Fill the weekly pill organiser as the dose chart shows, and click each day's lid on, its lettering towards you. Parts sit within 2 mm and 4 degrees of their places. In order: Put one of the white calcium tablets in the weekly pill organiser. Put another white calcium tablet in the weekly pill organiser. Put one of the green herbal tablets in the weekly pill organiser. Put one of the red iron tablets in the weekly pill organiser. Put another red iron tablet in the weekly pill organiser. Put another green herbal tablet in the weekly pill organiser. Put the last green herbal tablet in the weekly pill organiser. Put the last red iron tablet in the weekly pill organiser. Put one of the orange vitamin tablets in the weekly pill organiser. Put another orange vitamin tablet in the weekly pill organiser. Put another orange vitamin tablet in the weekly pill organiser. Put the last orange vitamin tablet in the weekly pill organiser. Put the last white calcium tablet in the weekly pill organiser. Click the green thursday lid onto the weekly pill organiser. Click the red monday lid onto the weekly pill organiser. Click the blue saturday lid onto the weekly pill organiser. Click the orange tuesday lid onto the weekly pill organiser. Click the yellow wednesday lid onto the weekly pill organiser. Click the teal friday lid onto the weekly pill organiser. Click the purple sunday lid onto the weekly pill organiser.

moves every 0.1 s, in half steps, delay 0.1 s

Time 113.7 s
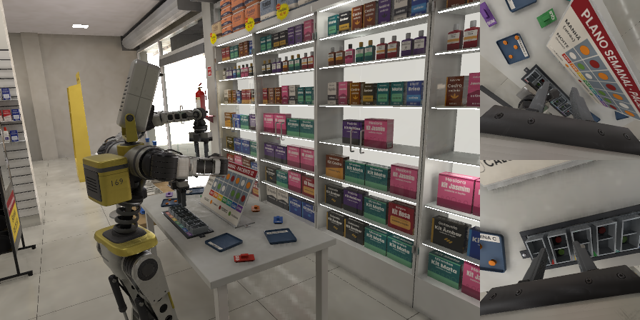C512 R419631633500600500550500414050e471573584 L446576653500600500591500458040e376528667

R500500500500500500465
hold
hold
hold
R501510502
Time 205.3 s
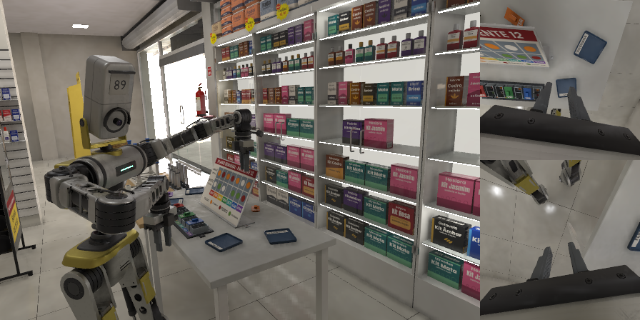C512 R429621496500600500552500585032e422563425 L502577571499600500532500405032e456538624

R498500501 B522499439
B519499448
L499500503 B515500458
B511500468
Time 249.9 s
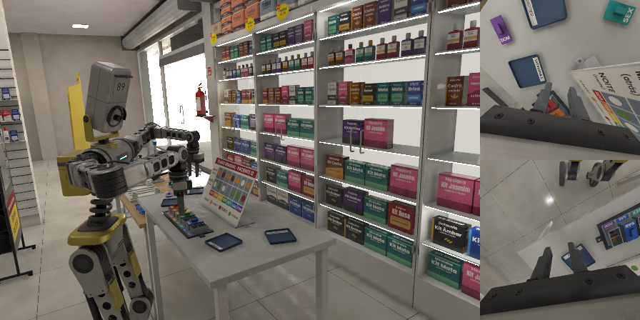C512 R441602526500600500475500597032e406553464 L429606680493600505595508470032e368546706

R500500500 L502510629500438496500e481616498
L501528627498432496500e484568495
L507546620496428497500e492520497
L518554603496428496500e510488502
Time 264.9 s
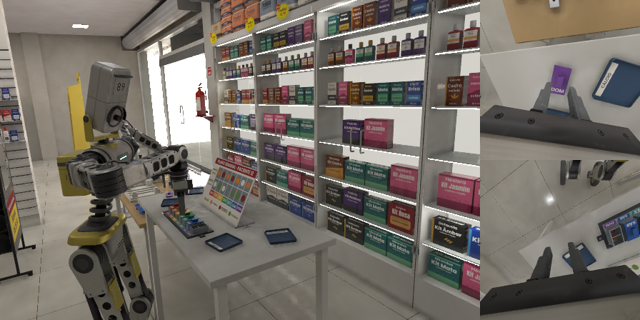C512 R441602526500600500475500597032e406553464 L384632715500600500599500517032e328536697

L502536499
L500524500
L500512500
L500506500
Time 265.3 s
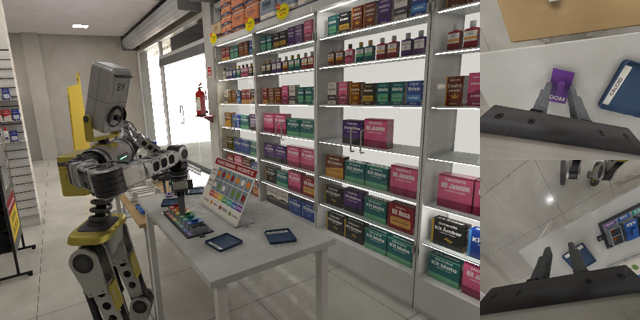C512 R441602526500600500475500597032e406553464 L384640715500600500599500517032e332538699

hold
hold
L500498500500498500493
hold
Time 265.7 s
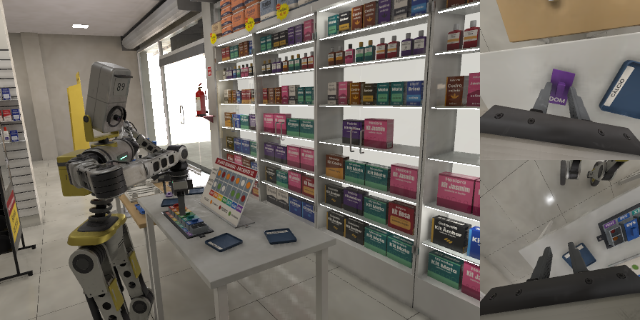C512 R441602526500600500475500597032e406553464 L384641715500600500599500517032e332539699

L500500500500500500493
hold
L500500500500500500493
hold
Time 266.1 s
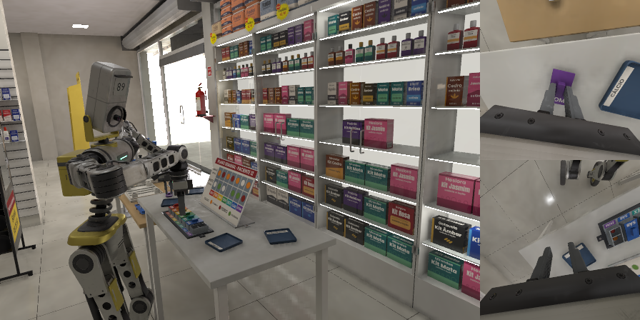C512 R441602526500600500475500597032e406553464 L384641715500600500598500517018e332539699

L500500500500500500495
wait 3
L500472500
L504442494e473482482
L523422470500504500500e473484482
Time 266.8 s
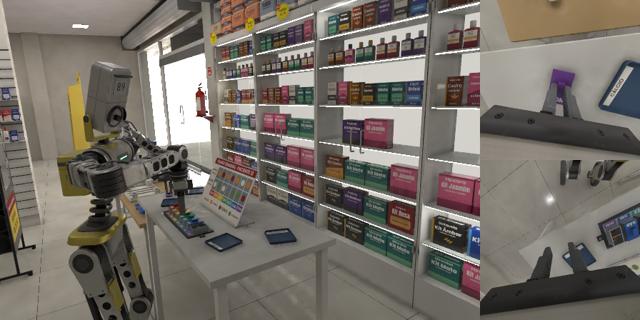C512 R441602526500600500475500597032e406553464 L384639715500600500598500518013e331538699

L545420443500510500500
L563438421500518500500
L574464407500524500500
L581484399498528501500
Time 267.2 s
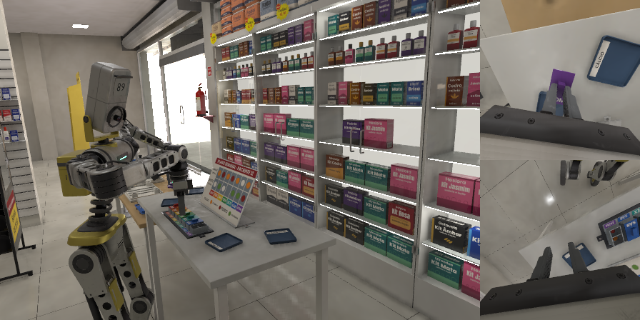C512 R441602526500600500475500597032e406553464 L393623704500600501599500510013e329535697

L584494395498530501500
L580500392500532500500
L577502391499534498500
L571500388499536498500
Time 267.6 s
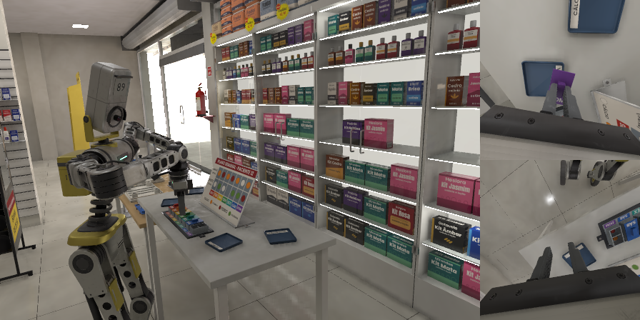C512 R441602526500600500475500597032e406553464 L410621682499600501599501488013e346544704

L566500386500536500500
L559500383500536500500
L556502380498538501500e635578470
L550502376498538501500e633570453
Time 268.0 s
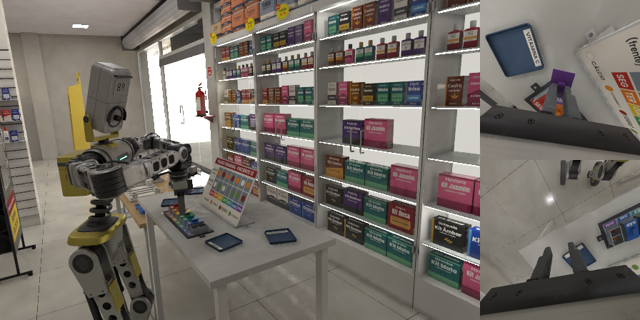C512 R441602526500600500475500597032e406553464 L424621657500600501593501462013e371563706

L546500374499538498500e629560437
L538500371499536498500e622552423
L535500370499536498500e614540411
L534500371500534500500
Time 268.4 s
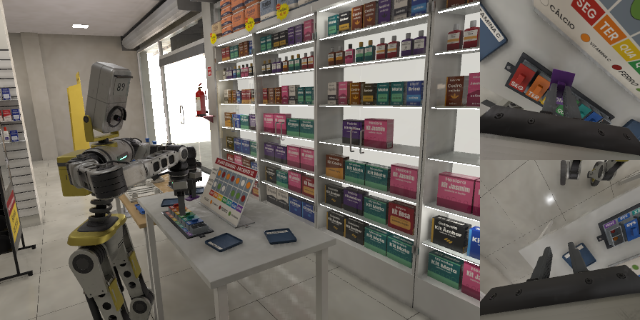C512 R441602526500600500475500597032e406553464 L434621630500600501579501438013e399576693

L534500371498534501500e594506399
L534502371497532499500e584492395
L534508371497528499500e571492388
L533520374500524500500e554506385
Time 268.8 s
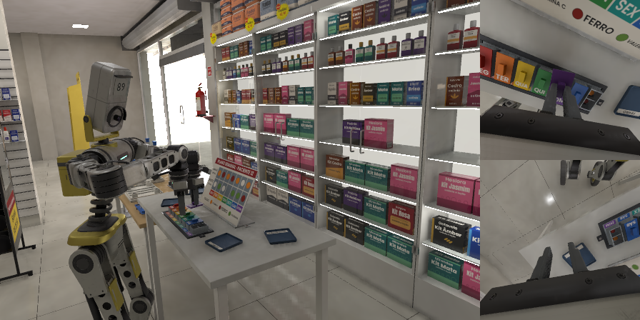C512 R441602526500600500475500597032e406553464 L441621603500600501561501421013e420578671

L531530384499518498500
L520540420497510499500
L510544462
L503536487
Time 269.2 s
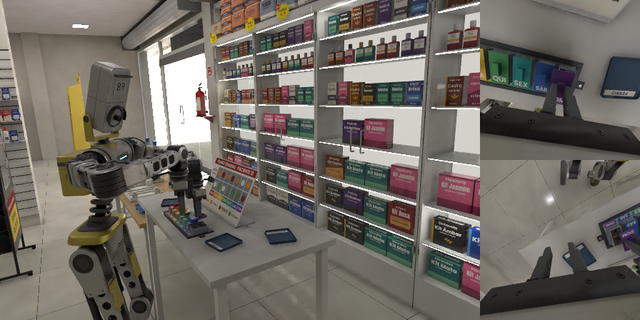C512 R441602526500600500475500597032e406553464 L447627580500600501550501413013e429580649

L501522497
hold
hold
L500502500
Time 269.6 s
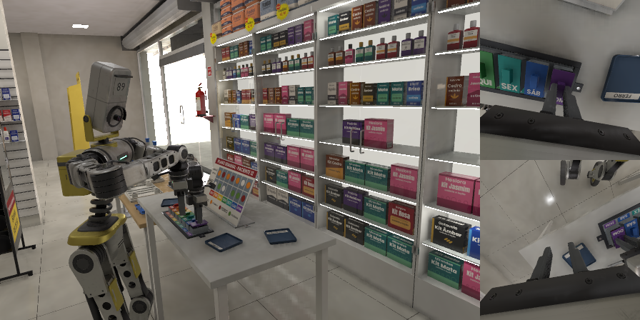C512 R441602526500600500475500597032e406553464 L447632578500600500550500413013e428582647

hold
L500500500
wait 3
L498500501
hold
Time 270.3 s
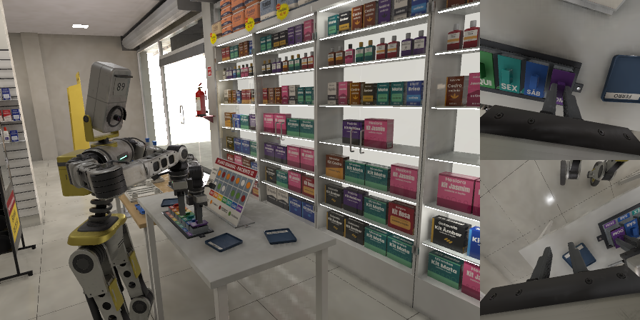C512 R441602526500600500475500597032e406553464 L447633578500600500550500413013e428582647

L498504501
L498508501
L500510500
L500510500
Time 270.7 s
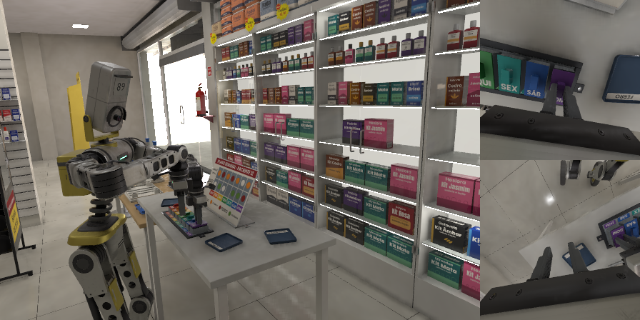C512 R441602526500600500475500597032e406553464 L447634578500600500550500413013e428583648

L500512500
L500514500
L500516500
L500520500
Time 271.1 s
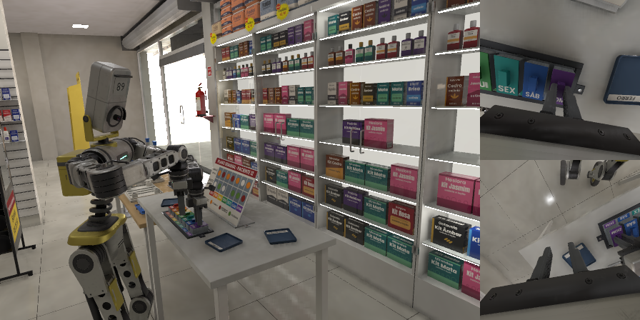C512 R441601526500600500475500597032e406553464 L447635578500600500550500413013e428583648

L500522500
hold
hold
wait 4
L498510501
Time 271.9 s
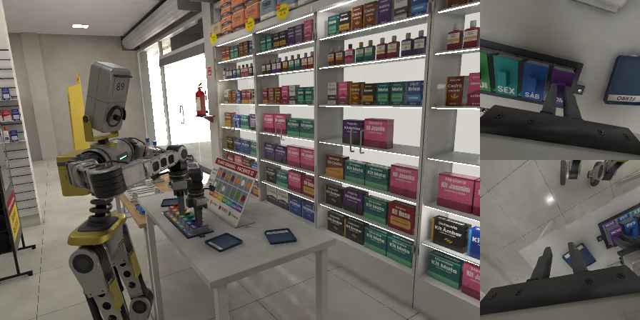C512 R441602526500600500475500597032e406553464 L447635578500600500550500413013e428584647

L498500501
L498496501
L500494500
hold
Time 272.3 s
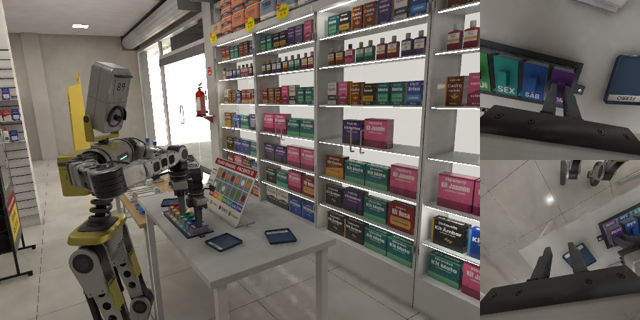C512 R441602526500600500475500597032e406553463 L447635578500600500550500413013e428584648

hold
hold
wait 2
L498504501
L498508501
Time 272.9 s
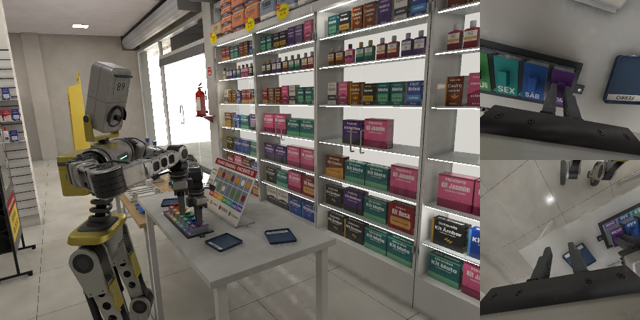C512 R441601526500600500475500597032e406553464 L447635578500600500550499413013e428583648

hold
L500504500500500500519
hold
hold
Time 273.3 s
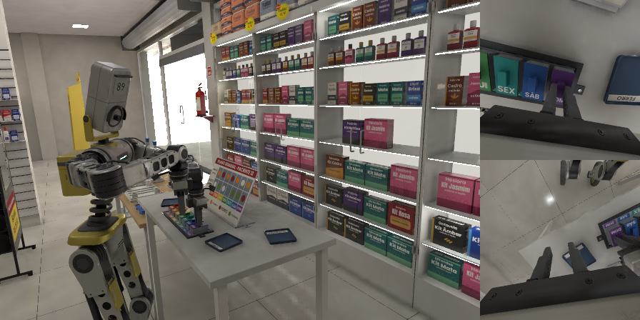C512 R441602526500600500475500597032e406553464 L447635578500600500550500413027e428583648

hold
L500496500
L500482500
L500466500
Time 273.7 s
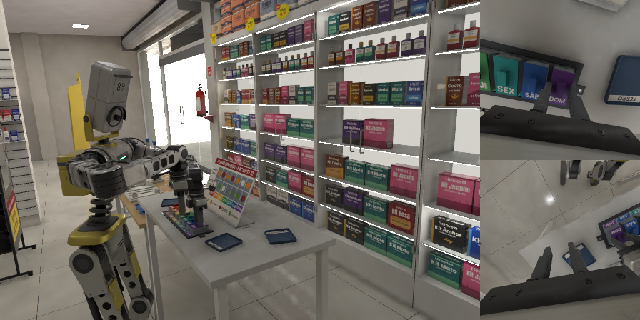C512 R441602526500600500475500597032e406553464 L447635578500600500550500413032e428584647

L500462500
L498470501
L500482500
L500494500
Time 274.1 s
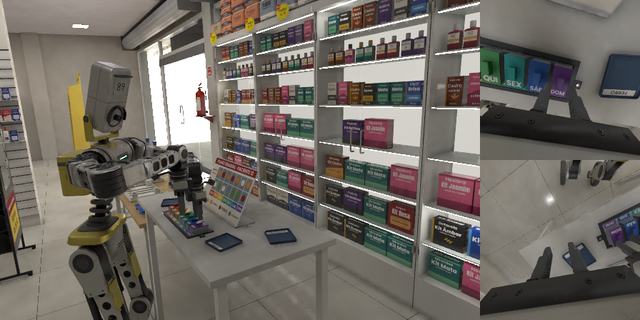C512 R441602526500600500475500597032e406553464 L447628578500600500550500413032e429580648

hold
hold
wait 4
L497480499500500500540
L497458499500500500540
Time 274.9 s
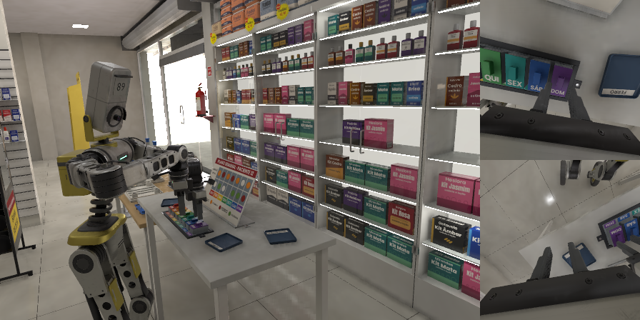C512 R441602526500600500475500597032e406553464 L447628578500600500550500413032e429580648

L500436500500500500540
L500426500500500500515e514442502
L502434499e513434504
L500452500e509444500
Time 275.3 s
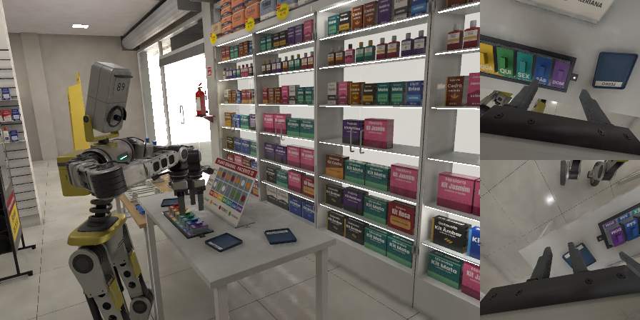C512 R441602526500600500475500597032e406553464 L447614578500600500550500413080e431572648

L500474500e504468503
hold
hold
L500500500
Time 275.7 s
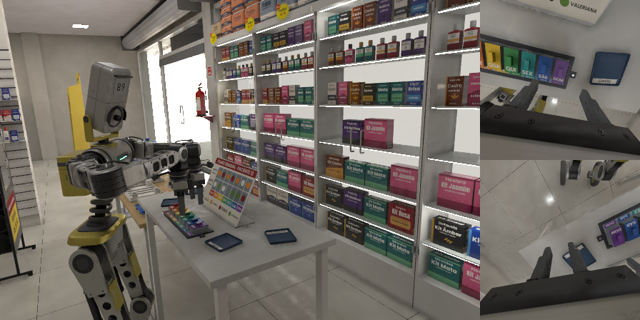C512 R441602526500600500475500597032e406553464 L447609578500600500550500413080e432565648

hold
hold
hold
hold
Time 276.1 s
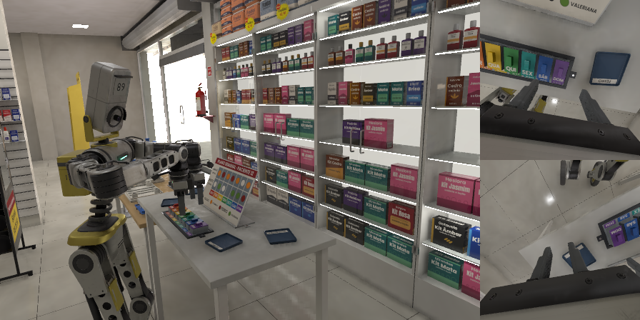C512 R441602526500600500475500597032e406553464 L447609578500600500550500413080e432565648

hold
hold
hold
hold
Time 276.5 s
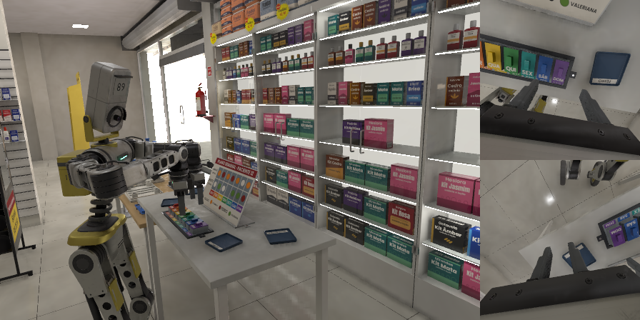C512 R441602526500600500475500597032e406553464 L447609578500600500550500413080e432565648

done
